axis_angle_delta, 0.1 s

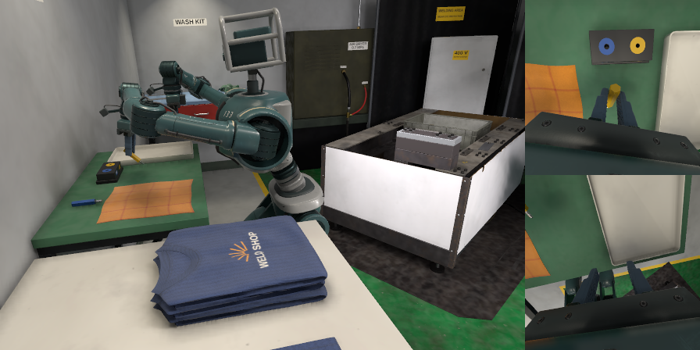R 299 -241 149, 0 -2 -100, -1 -100 2, 50. L 464 -97 97, 17 -5 -98, -25 -97 1, 17. Base. Camera 228 1164 455, -17 -91 -36, -98 20 -4

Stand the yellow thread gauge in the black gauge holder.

right position: 0.0 0.0 0.0
left position: 2.8 -1.8 2.0; rotation: -0.27 -0.91 -0.33 13.8; gripper: 0.0
